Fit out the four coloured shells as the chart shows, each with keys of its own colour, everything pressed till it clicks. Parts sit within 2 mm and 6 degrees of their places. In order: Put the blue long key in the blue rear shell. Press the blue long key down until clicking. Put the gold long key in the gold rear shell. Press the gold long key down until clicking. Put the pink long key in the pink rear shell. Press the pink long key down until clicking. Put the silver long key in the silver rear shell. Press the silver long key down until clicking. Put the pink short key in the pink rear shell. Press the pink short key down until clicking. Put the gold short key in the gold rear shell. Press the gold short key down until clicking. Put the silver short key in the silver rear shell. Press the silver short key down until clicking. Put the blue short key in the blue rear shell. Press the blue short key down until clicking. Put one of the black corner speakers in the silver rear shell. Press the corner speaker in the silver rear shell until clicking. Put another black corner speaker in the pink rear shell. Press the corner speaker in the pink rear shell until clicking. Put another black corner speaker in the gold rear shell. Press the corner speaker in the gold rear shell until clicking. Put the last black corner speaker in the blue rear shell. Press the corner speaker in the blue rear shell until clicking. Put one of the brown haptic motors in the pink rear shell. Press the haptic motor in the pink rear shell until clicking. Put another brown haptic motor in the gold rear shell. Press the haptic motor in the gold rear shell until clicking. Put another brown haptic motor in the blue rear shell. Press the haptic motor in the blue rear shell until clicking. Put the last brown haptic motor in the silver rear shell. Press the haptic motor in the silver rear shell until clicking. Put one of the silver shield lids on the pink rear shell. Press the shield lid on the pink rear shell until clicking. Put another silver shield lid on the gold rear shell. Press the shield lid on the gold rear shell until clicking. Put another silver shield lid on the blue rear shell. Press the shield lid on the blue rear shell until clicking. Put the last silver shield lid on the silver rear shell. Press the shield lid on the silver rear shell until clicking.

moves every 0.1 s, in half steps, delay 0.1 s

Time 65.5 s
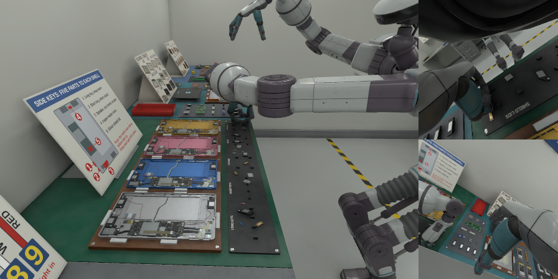C524 R549521594500600500400501510119t521486652i530630654m506630655e653530645 L542612547503600500401503512000t524452633i528434635m509446586e555554452

Lm500500496
L500500500
L500490500m500500496
L498480496
L497472476500498500500m500499498e491480474
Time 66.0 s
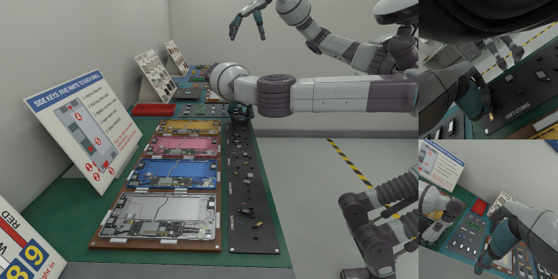C524 R549521594501600500400501510119t521486652i530630654m506630655e653530645 L542611547503600500401503512000t524452633i528434635m509446580e555554452

L495472452500494500500
L490478426500482500500
L486486408500470500500e485500378
L486494396500464500500e489500364
L487494392500464500500e497500360
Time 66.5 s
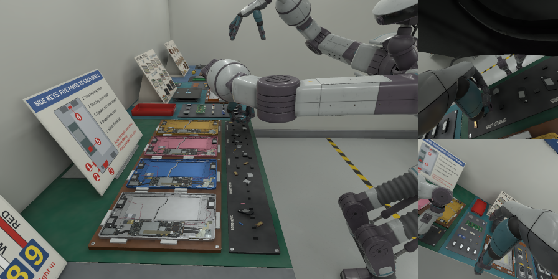C524 R549521594500600500400500510119t521486652i530630654m506630655e653530645 L540605530502600501400502496000t524452633i528434635m509445579e551552434

L489498390498466498500e505504364
L489498388498468498500e513502368
L489498388498470498500e521502372
L489498388500472500500e525500381
L489500390500474500500e531500385
